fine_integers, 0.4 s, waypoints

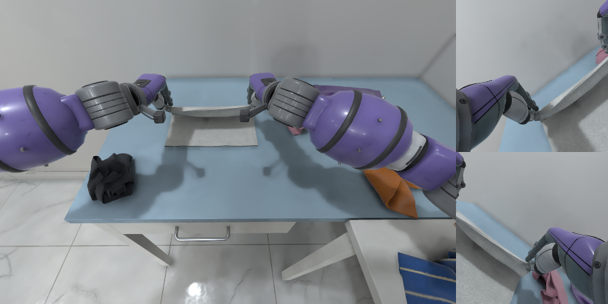R 622 -73 920, 42 6 -91, 89 14 43, 0, tips 15 42 124, 22 55 126, 3 51 124, -13 47 122. L 618 171 921, 42 -6 -90, -90 12 -43, 0, tips 15 -37 125, 21 -52 126, 4 -51 126, -13 -47 122. Base. Head 0 52. Camera 174 0 1264, 62 0 -78, 0 -100 0
62202,-7257,92046,18299,21382,4730,0,1516,4217,12435,2227,5513,12625,321,5078,12447,-1288,4731,12176,61777,17063,92078,-18542,21174,-4788,0,1469,-3730,12530,2123,-5198,12613,443,-5080,12572,-1267,-4676,12177,0,0,0,-15,9019

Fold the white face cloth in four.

59178,-7235,89250,18311,21408,4688,0,1900,7431,10771,1915,3427,11686,454,4237,11995,-1287,4752,12174,58803,17075,89364,-18548,21192,-4763,0,1913,-7329,10743,1918,-3011,11613,484,-4184,12076,-1266,-4747,12175,0,19,0,-15,9008
